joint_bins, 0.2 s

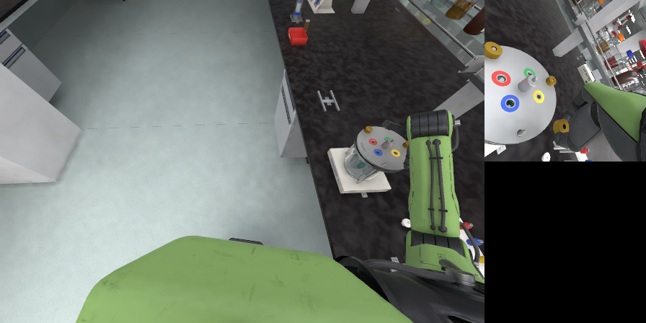R joints 19 41 98 -104 38, 470 -503 1073, -27 -21 -94, 60 -80 1, 11, tips 17 29 124, 16 65 125, 7 46 63, -10 43 56. Torso joints 851. Base. Camera 115 8 1589, 48 6 -87, 13 -99 0

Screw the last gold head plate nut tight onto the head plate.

124 121 142 132 113 0 127 127 128 128 128 128 128 128 128 128 128 128 128 128 128 128
